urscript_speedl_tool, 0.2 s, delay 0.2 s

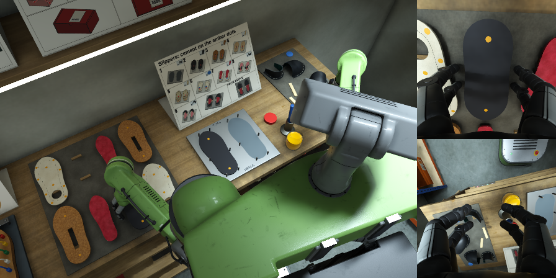R 427 1010 760, 0 100 0, -94 0 -34, 53, tips 18 -34 146, 18 35 146, -18 34 147, -18 -34 147. L -267 1170 481, 0 100 0, -86 0 -51, 97, tips 18 57 147, 18 -56 147, -18 -56 147, -18 57 147. Base. Camera 1192, 0 84 54, 100 0 0

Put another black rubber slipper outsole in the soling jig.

speedl(in_tool([0.000, 0.000, 0.000, 0.00, 0.00, 0.00]), a=5) # right
rq_move(149) # right
set_thumb([0.000, 0.000, 0.000]) # right
set_index([0.000, 0.000, 0.000]) # right
set_middle([0.000, 0.000, 0.000]) # right
set_ring([0.000, 0.000, 0.000]) # right
speedl(in_tool([0.000, 0.000, 0.000, 0.00, 0.00, 0.00]), a=5) # left
rq_move(81) # left
set_thumb([0.000, 0.000, 0.000]) # left
set_index([0.000, 0.011, 0.000]) # left
set_middle([0.000, 0.011, 0.000]) # left
set_ring([0.000, -0.011, 0.000]) # left
set_base([0.000, 0.000, 0.00])
